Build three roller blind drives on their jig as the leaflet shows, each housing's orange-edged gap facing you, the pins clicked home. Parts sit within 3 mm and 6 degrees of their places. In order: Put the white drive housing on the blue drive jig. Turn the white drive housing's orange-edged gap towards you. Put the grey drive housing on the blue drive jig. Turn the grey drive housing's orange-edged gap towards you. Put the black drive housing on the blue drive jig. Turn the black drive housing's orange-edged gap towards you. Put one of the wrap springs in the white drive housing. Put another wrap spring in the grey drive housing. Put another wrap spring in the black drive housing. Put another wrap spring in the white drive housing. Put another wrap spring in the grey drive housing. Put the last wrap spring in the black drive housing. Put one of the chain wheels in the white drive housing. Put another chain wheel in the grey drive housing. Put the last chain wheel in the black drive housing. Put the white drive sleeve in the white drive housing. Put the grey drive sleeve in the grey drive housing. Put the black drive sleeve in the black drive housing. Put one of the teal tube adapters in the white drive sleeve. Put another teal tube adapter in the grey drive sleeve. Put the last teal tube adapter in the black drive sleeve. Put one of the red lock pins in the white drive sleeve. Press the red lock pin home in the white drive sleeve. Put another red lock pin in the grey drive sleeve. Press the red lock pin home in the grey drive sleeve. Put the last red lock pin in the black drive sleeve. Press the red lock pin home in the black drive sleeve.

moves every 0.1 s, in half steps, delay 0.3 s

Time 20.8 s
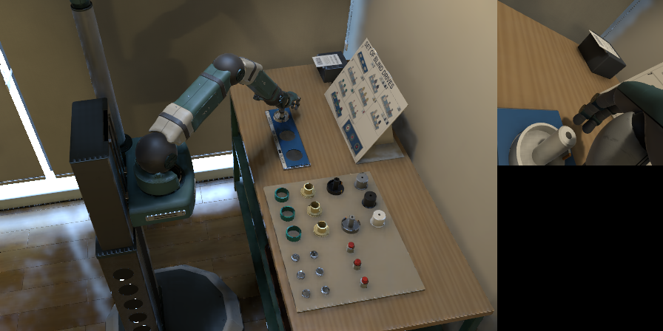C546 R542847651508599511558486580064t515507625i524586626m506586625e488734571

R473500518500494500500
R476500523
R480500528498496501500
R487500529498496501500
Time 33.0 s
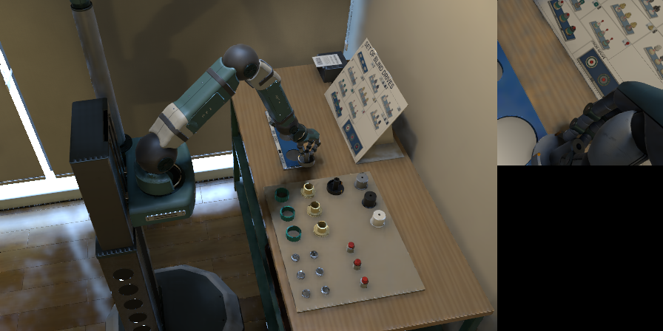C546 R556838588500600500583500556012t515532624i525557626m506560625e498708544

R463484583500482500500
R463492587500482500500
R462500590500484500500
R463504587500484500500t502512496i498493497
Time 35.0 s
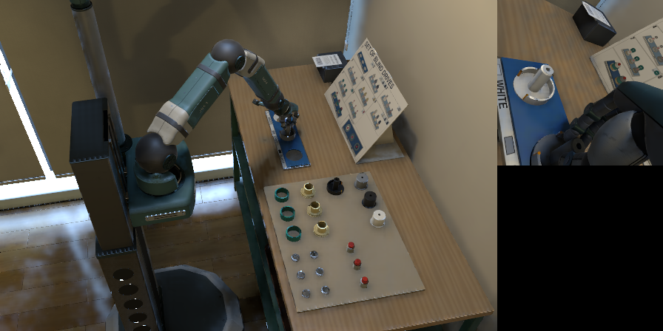C546 R540841624500600500566500575012t515532624i524558626m506560625e490717561

hold
hold
hold
Rt500506499i499496499m500498499
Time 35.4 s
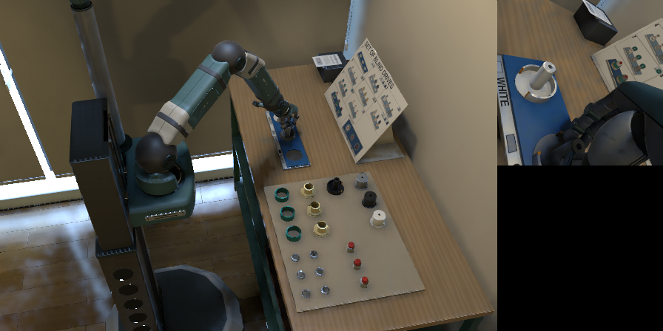C546 R540842624500600500566500575012t515532624i524557626m506560625e490718561

R500498500t500501500i500500501m500499500
R500496500t500498500i500502500m500502500
R498496501t500496500i500504500m500504500
R493500508504498498500t500490500i499510499m500511500
R486504518504496496500t500479499i499520499m500518500
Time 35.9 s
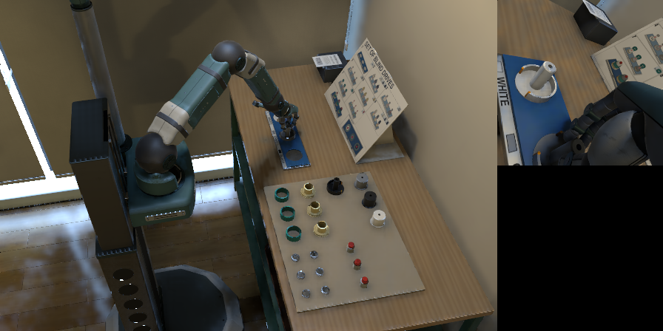C546 R540842624500600500566500575014t515531625i524558627m506560625e490718561

R484506526506494495500t500480499i500524499m500519500
R487504529506494495500t500487500m500515500
R493502530506496495500
R497502530506496495500
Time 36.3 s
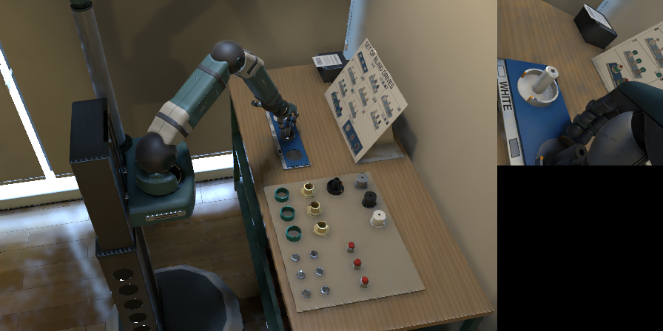C546 R539842627502600502565497576043t515516625i523573626m506575625e489719563

R503502530506498495500
R509504527507498496500
R514502524507500496500
R516504519504500496500
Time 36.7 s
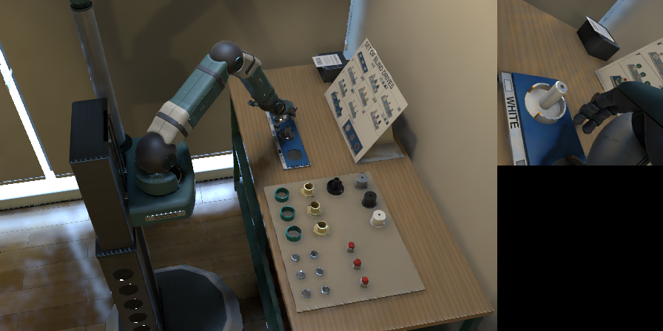C546 R538843633506600507562491578064t515507625i524586625m506586625e488721565

R512516510503500496500
R506526499
R496520488
R488506479
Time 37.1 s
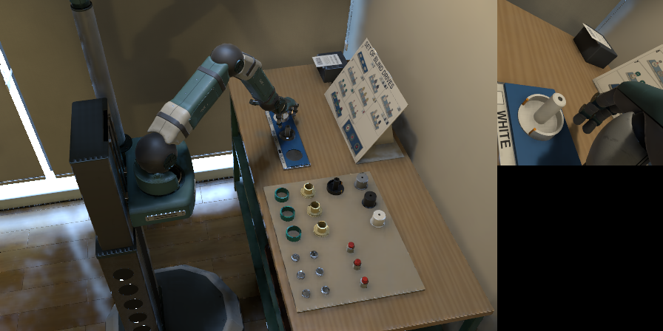C546 R541844638508599510561487578064t515507625i524586625m506586625e489725567

R485500474502502499500
R490500471
R497502470500504500500
R502500468
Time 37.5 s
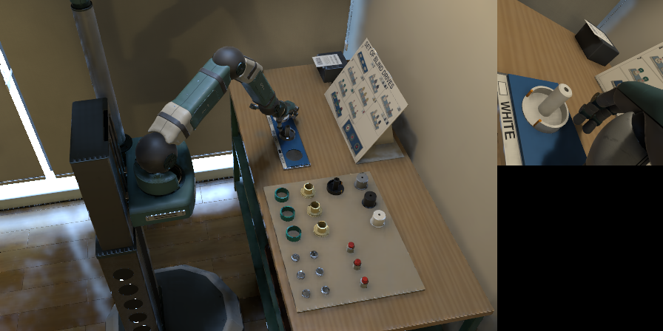C546 R539847635509599511561486578064t515507625i524586625m506586625e489725566

R507498470500504500500
R511500472500504500500
R512500479498504501500
R509500487
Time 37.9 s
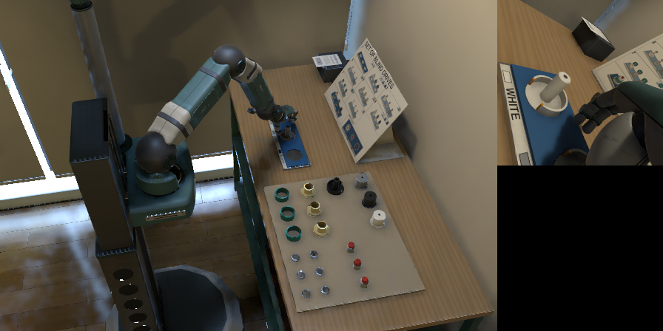C546 R539847629509599511563486576063t515507625i524586625m506586625e490723564

R504494494500502500500
R497486499500500500500
R497468504492500506500
R498454505486500512500
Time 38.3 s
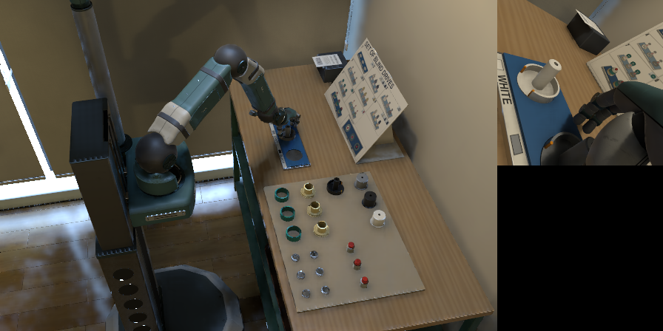C546 R541847625509599510565486575063t515507625i524586625m506586625e491722563

R500454504487500513500
R501464502487500511500
R501478502
hold
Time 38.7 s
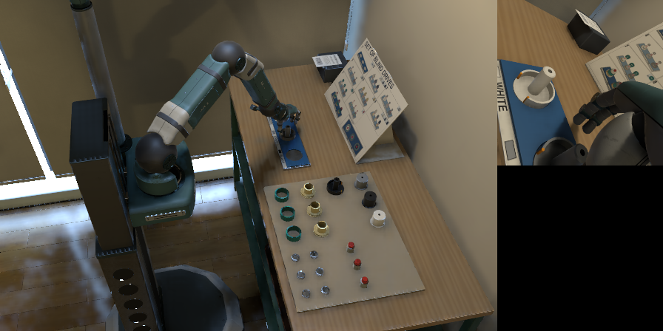C546 R540840626504600504565494575063t515507625i524586625m506586625e489716561

hold
hold
R509490482500504500500t500511500i500487501m500488500
R521478461500508500500i500487500
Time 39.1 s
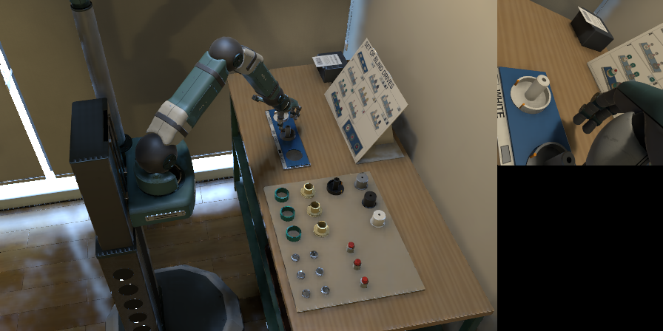C546 R540836626500600500566500576063t515507625i524586625m506586625e488714560

R535476436500512500500t500510500i500488500m500488500
R546484417498516501500t500508500i500494500
R552490407498518501500t500503500i500497500m501496500
R554492406500520500500t500504500
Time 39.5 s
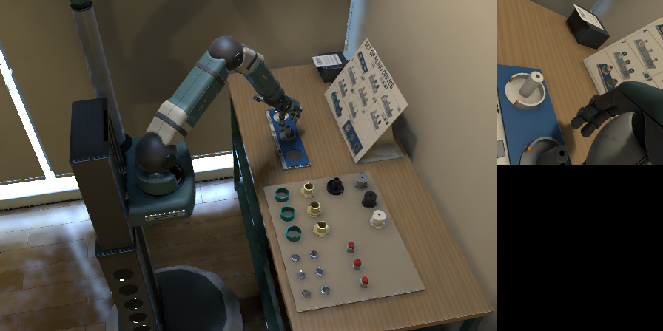C546 R543834621500600500568499573044t515516625i524575626m506576626e489711556

R553496405500520500500t500503499i500497499m500497499
R554498402500520500500i500499500m500499500
R554500402500520500500t500501500
R554500402500520500500i500501500m500501500
